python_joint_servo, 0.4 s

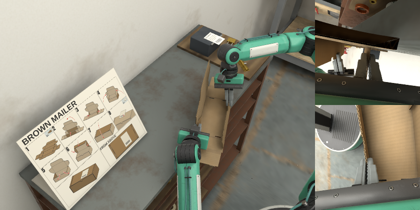R joints 92 35 -88 95 114 -91 -52, 547 -107 876, -31 20 -93, 89 42 -21, 2. L joints 34 37 -36 116 75 -50 161, 582 62 850, 38 -85 -37, 91 41 -1, 6. Torso joints 478. Base. Camera 157 809 1891, 44 -52 -74, -76 -65 0
right.servo_j([1.612, 0.609, -1.542, 1.665, 1.987, -1.589, -0.906])
right.gripper.move(0.002)
left.servo_j([0.597, 0.651, -0.622, 2.021, 1.311, -0.874, 2.804])
left.gripper.move(0.006)
torso.move(0.478)
base.move(0.000, 0.000, 0.000)

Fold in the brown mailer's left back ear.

right.servo_j([1.609, 0.601, -1.548, 1.658, 1.990, -1.601, -0.910])
right.gripper.move(0.000)
left.servo_j([0.579, 0.697, -0.591, 2.061, 1.329, -0.877, 2.815])
left.gripper.move(0.018)
